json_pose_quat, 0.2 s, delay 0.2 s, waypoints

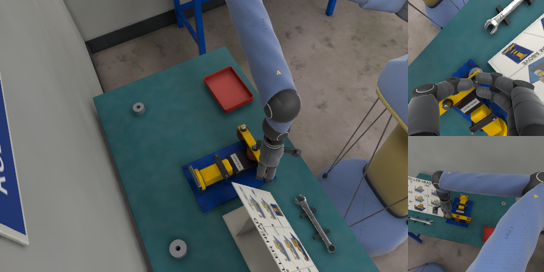R 614 -64 118, 0 0 -100, 66 76 0, 5, tips 0 -17 158, 15 9 159, -15 11 160. Base. Camera 909 352 1182, -11 -50 -86, -93 35 -8
{"arm": {"position": [0.614, -0.064, 0.118], "rotation": [0.001, 0.350, 0.937, 0.001], "gripper": 0.005, "thumb": [0.000, -0.017, 0.158], "index": [0.015, 0.009, 0.159], "middle": [-0.015, 0.011, 0.160]}, "base": [0.000, 0.000, 0.000]}

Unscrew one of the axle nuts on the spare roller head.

{"arm": {"position": [0.615, -0.065, 0.118], "rotation": [-0.001, -0.030, 1.000, 0.002], "gripper": 0.000, "thumb": [0.000, -0.014, 0.157], "index": [0.015, 0.007, 0.159], "middle": [-0.015, 0.008, 0.159]}, "base": [0.000, 0.000, 0.001]}
